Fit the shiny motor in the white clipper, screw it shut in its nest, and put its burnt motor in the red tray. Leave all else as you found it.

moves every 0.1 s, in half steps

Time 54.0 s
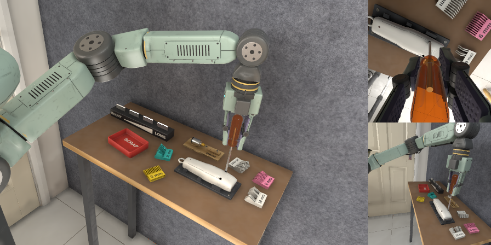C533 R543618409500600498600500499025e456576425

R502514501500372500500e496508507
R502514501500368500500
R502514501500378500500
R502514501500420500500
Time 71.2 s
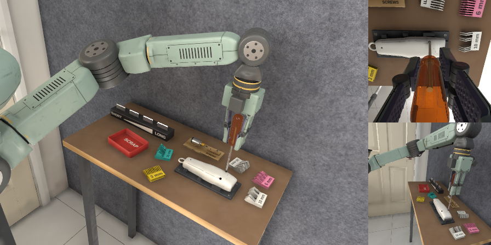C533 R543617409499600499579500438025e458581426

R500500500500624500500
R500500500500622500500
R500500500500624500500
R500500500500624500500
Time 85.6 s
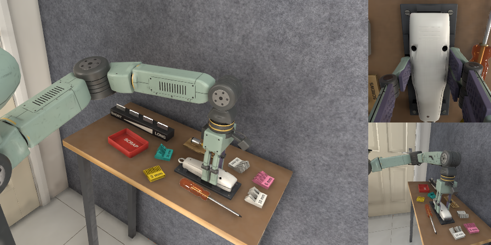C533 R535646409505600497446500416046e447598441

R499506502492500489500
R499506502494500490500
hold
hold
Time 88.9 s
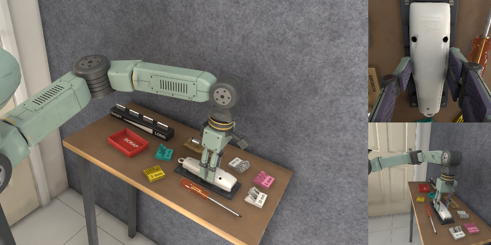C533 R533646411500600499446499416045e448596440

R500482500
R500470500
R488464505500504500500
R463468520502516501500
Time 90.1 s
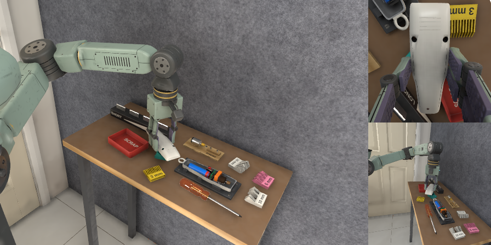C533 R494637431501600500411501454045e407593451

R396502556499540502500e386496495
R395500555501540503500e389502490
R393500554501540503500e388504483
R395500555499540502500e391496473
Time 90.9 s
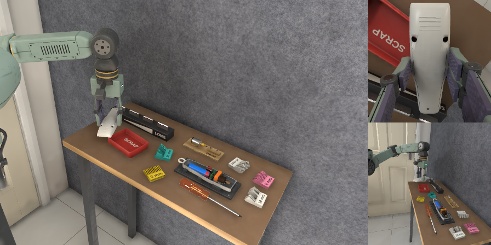C533 R451638453500600500400500510045e363593441

R434524534502526501500
R466516519500514500500
R490506506
hold
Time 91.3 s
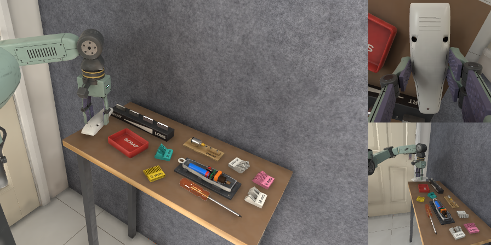C533 R442641457500600500402500522045e355597438

hold
R500536500
R500566500
R500562500
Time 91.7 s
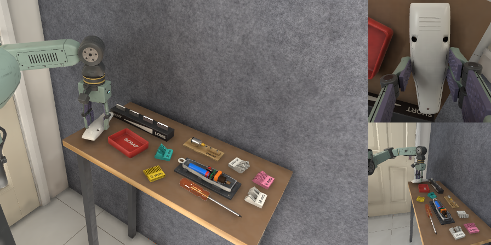C533 R442648457500600500402500522045e355601439

R503530499
hold
R500502500
hold
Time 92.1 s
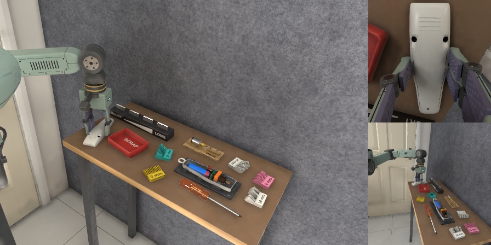C533 R442652457500600500402500522045e355603439

hold
R500500500500500500510
R500500500500500500506
hold
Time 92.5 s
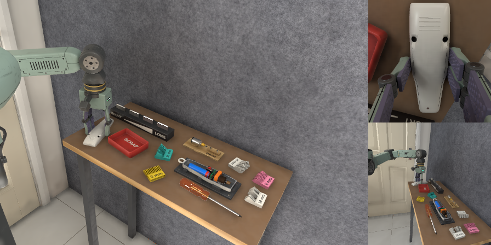C533 R442652457500600500402500522052e355603439

hold
R500494500
R500458500
R505424498500498500500
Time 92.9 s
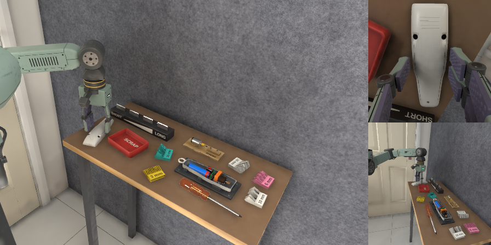C533 R442646457500600500402500522052e355601439

R528426485500490500500
R555454469499480502500
R580480459499472502500
R593494452500466500500
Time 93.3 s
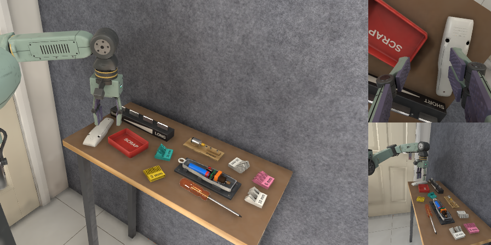C533 R455638451499600500400499506052e364592442

R599500449500464500500
R603500446500464500500
R600500447501464498500
R597500448499464497500
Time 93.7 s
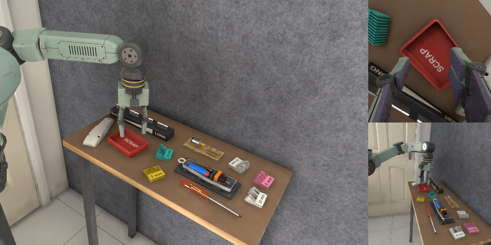C533 R475638440499600501402499480052e384585446

R597500448499464497500e599502516
R600500447498464499500e606506512
R599500449500464500500e605494501
R599500449501464498500e605488492
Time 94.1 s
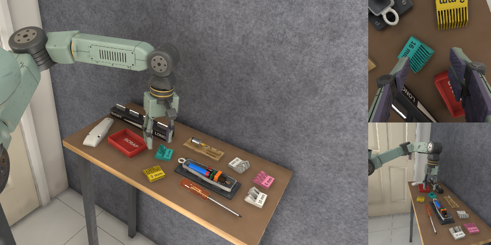C533 R496637429499600500410499456052e406584448

R600500447501464498500e608512493
R600500447501464498500e607514486
R600502447501464498500e604506475
R600500447501464498500
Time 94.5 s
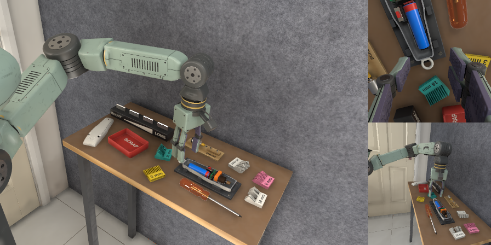C533 R517638418499600500425499434052e429585445

R599500449501464498500
R598504450501464498500
R587514454501468498500
R572522462499474497500
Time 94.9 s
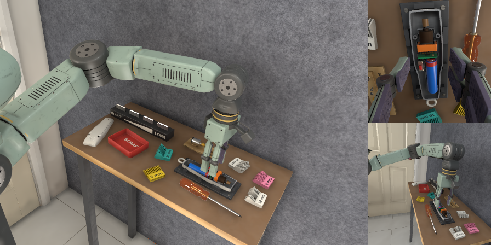C533 R536639408499600500443499418052e448585435

R542518478499484497500
R516508495
R501502503501500498500
hold
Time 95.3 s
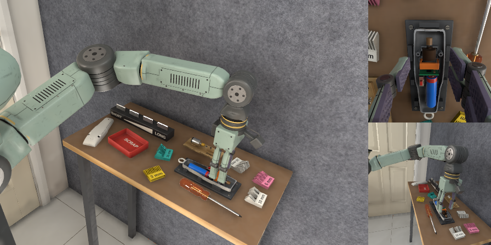C533 R539641406500600500447500416052e453586433

hold
hold
R499504502500500500484
R500512500
R500518500
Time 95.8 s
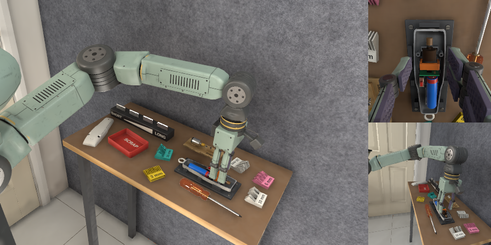C533 R539642406500600500446500416044e453587433

R500520500
R500520500
R500518500
hold
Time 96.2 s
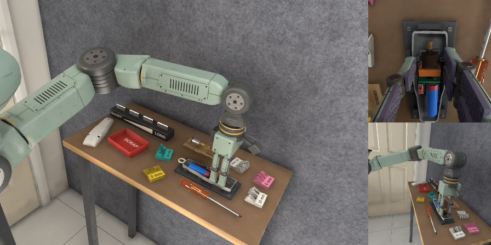C533 R539646406500600500446500416036e453588434

hold
R500508500500500500490
R500512500500500500490
R500516500500500500490
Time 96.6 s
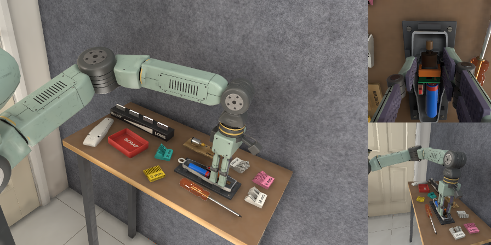C533 R539646406500600500446500416031e453589434

R500520500499500502490
R500522500499500502491
hold
R500522500504502506500
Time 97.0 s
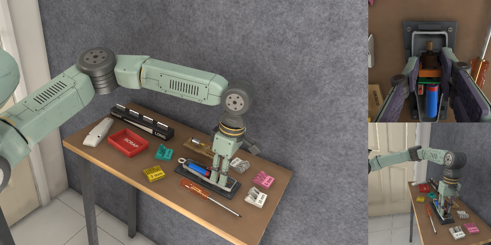C533 R540646406500600500446500416027e454589434

R501520498507502512492
R501514498505500512500
R500506500
R498498499498500499500
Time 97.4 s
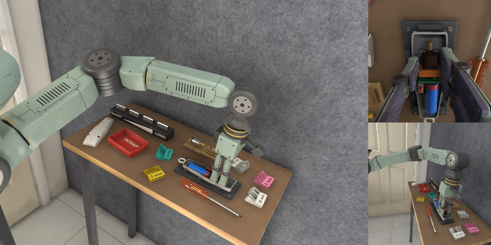C533 R540646406494600503446500416027e457588431

R497488501496500494500
R497474501495500491500
R499466502495500493500
R500476500
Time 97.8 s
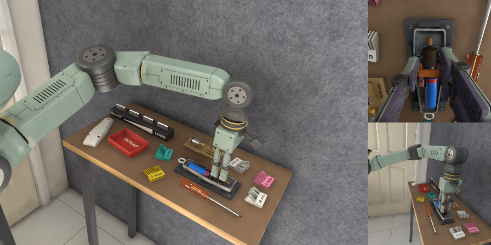C533 R539641406500600500446500416027e454586433

hold
hold
hold
R467492499
R435486497
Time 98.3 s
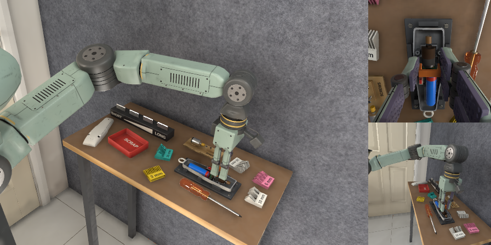C533 R537640406499600500446500416027e452585433

R417488497e432500542
R415496496500500500500e434514543
R419502496e435512537
R418504495
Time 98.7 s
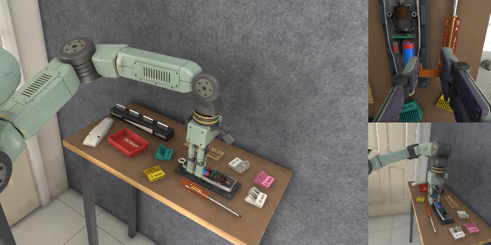C533 R520639405501600500446501416027e438586442

R415512496
R423524498
R452544498
R480554499
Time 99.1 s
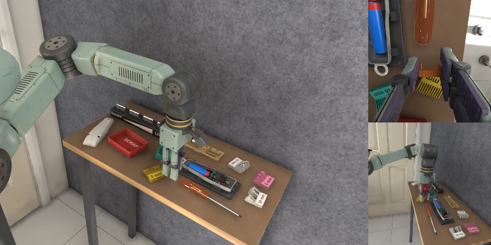C533 R505644405500600501446501416027e425587446

R498544499
R503524499
R500508500
R500504500
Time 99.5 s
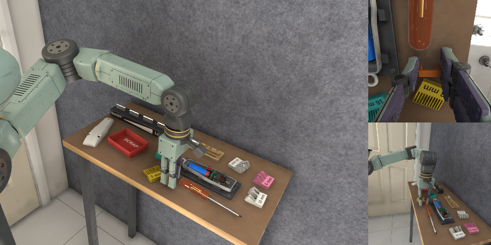C533 R505650405500600500446500416027e426590447

hold
hold
R500500500500500500511
hold
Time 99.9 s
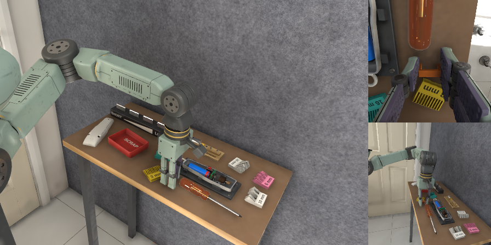C533 R505650405500600500446500416028e426590447

hold
hold
R500494500
R500470500
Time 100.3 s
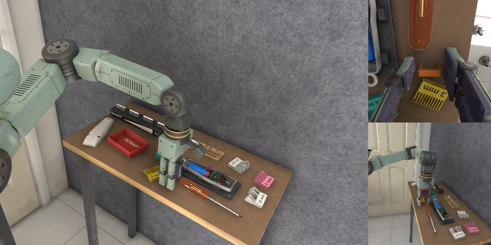C533 R505650405500600500446500416038e426590447

R504448500500504500500
R521450502497526505500
R542466501496552513500
R560480501496574521500
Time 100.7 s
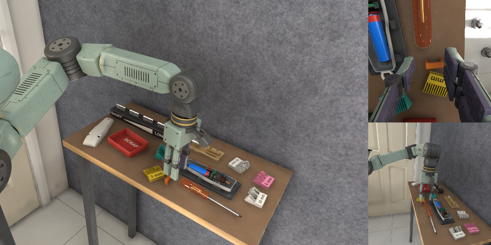C533 R509640405496600499432496427038e431587445

R570486499496588522500
R574492499496596522500
R575500502496596522500e601498436
R575504502497594523500e597490425
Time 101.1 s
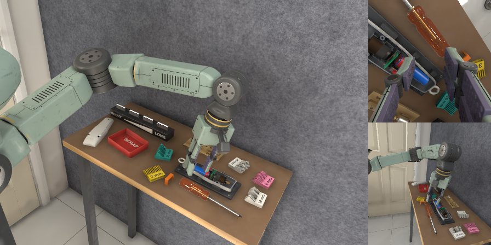C533 R524639405480598503404481482038e453590435

R575504502497594523500e590484417
R566510502497586519500e577494426
R555512502497570514500e558506442
R538510503497548510500e540510460
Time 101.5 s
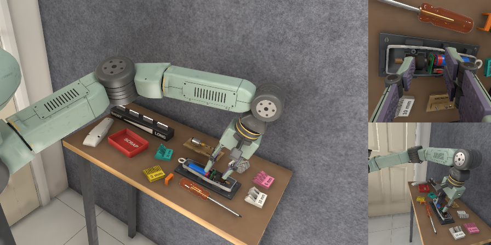C533 R538640405471594515414467539038e469589420

R523508503499530506500
R510504503502514501500
hold
hold
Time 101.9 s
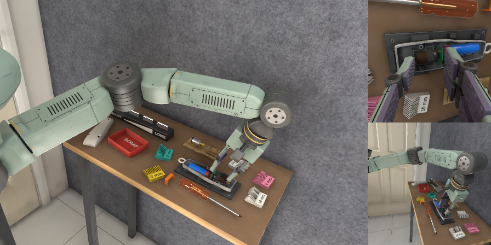C533 R541641405470594519421465551038e472590417

R500500500500500500500
hold
R501502498
R502510501
R502518501e500498500
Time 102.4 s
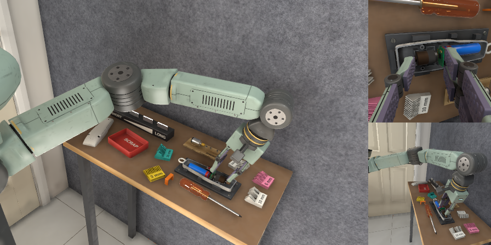C533 R541642406470594519421465551038e472590417

R500520500e498494499
R500514500e499492497
R500510500e498496499
R500508500
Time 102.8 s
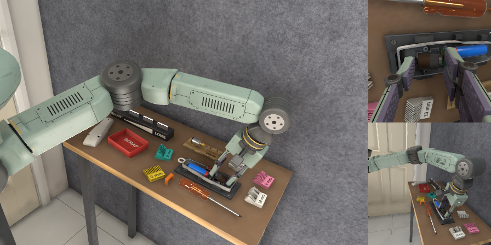C533 R541645406470594519421465550038e472589416

R500506500
hold
hold
hold
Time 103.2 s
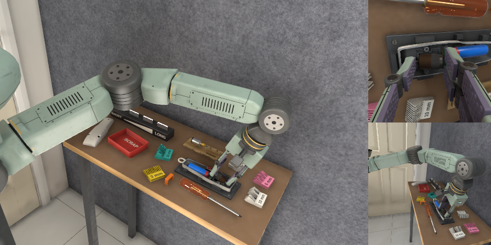C533 R541645405471594519421465551038e472589416

R498504499500502500485
hold
hold
R499504502
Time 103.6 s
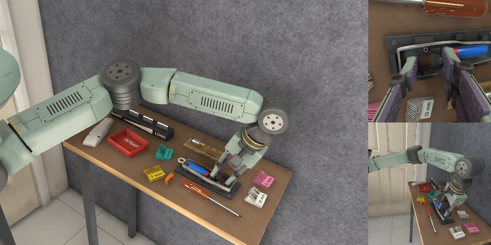C533 R541645405471594519421466551030e471589417

hold
hold
hold
hold
R502502501
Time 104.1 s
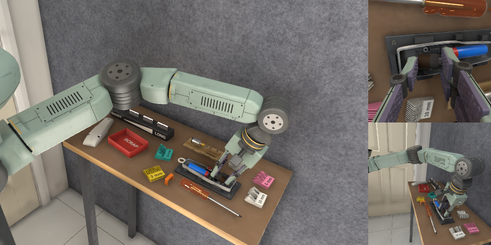C533 R541645405471594519421466551030e471589417

R502494501
R500478500
R498462499
R500462500
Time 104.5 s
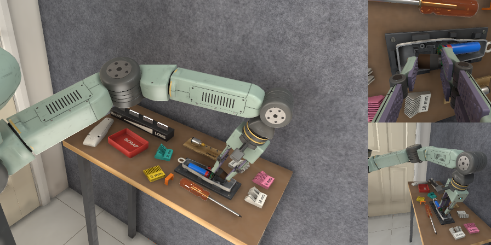C533 R541640405471594519421465551030e471587416

R500482500
hold
R500500500
hold
R485494508501492498500
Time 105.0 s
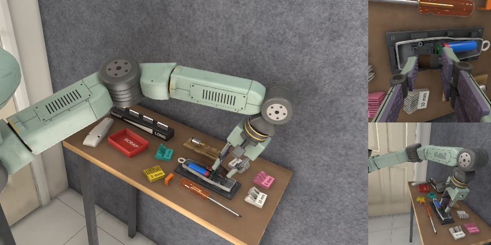C533 R541638406471594519421465551030e471586415

R461484521501478494500
R433480536501462489500
R415486545499452488500
R406496550500448487500
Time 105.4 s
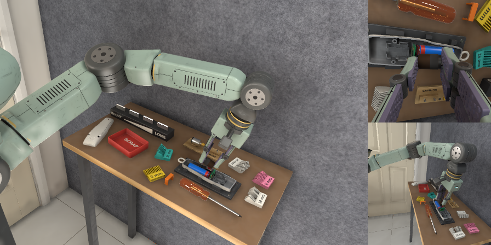C533 R529636412474595514410471532030e458581426

R404500550502446487500
R404498550502446487500
R404498550500446487500e380498557
R404500553500446487500e377506551
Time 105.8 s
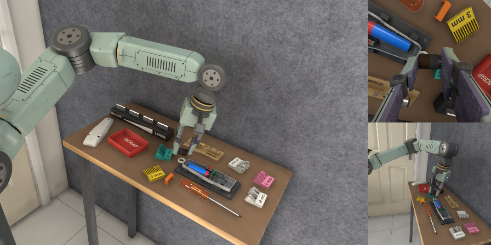C533 R510635422480598506402480495030e434578439

R404502553500446487500e377518546
R404500550500444487500e374524538
R404498550502446487500e372518524
R405500551502448487500
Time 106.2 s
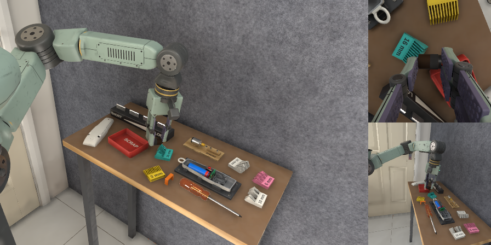C533 R490636432489599501410490458030e408581447

R407502552502448487500
R414508547502450487500
R424520541501456489500
R448520528501470494500
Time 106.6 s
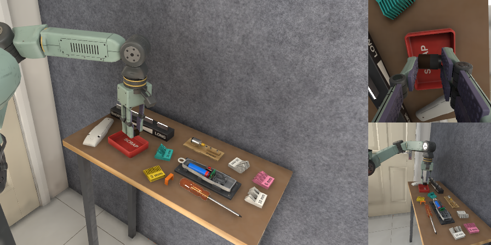C533 R472637442499600500429499429030e383583445

R472512515
R494502504500496500500
R500500500500500500500
hold
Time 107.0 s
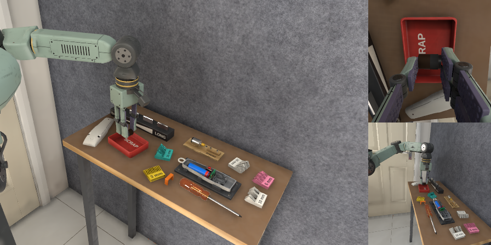C533 R469639444500600500434500425030e379583444

R500514500
R503540499
R503550499
R502536501
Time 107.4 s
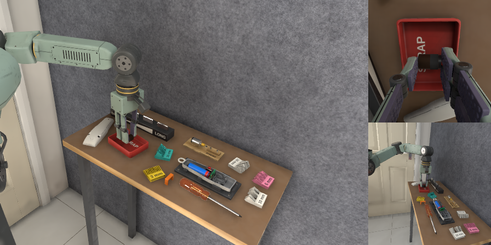C533 R469646444500600500434500425030e379586445

R500516500
hold
R500502500
hold
hold
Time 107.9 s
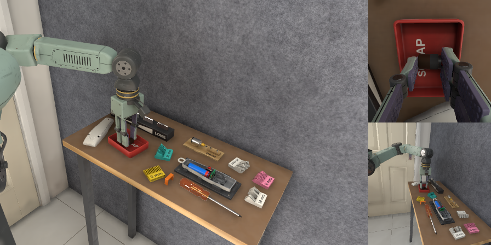C533 R469648444500600500434500425030e379587446

R500500500500500500510
R500500500500500500506
hold
hold
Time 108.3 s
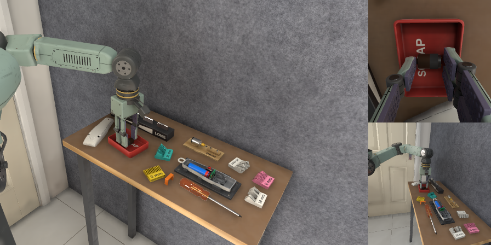C533 R469648444500600500434500425036e379587446

R500488500
R500462500
R514450503
R542458505500496500500
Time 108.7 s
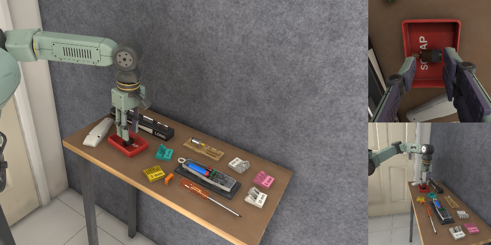C533 R471640444500600500434500425036e379584445

R571474506500494500500e574510521
R589486509500494500500e592522526
R596494509500492500500
R600498509500492500500
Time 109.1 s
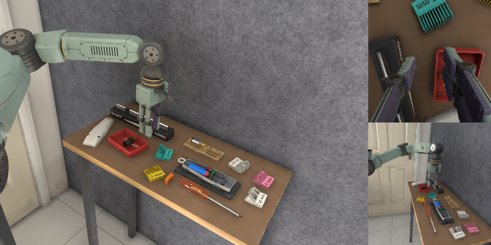C533 R489637446500600499438499421036e397586449

R600500509503492499500
R599502511503492499500
R599502511501492498500
R599504511501492498500
